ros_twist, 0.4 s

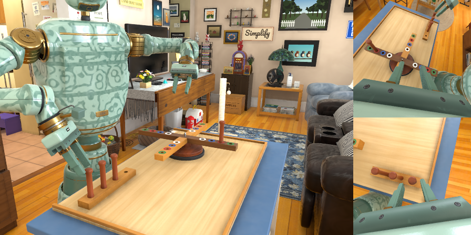R 523 -280 899, 34 34 -88, 72 -70 0, 42. L 401 224 1031, 33 -59 -74, -88 -48 0, 42. Base. Camera 1180 -584 1230, -68 68 -27, 71 71 1

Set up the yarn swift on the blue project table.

right_twist: {linear: {x: 0.032, y: 0.029, z: -0.097}, angular: {x: -0.01, y: 0.00, z: 0.00}}
right_gripper: {position: 0.042}
left_twist: {linear: {x: -0.001, y: 0.000, z: 0.000}, angular: {x: 0.00, y: 0.00, z: 0.00}}
left_gripper: {position: 0.042}
cmd_vel: {linear: {x: 0.000, y: 0.000}, angular: {z: 0.000}}
